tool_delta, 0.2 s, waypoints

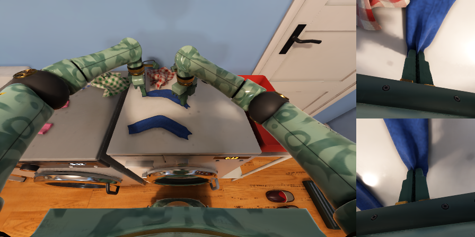R 27 420 398, -1 100 0, 69 1 72, 2. L -176 424 469, 1 100 0, 18 0 -98, 3. Base. Head 0 54. Camera 1294, 0 81 58, 100 0 0

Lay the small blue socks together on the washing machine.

R493491475500500499499 L496515475499500499499 B500500500
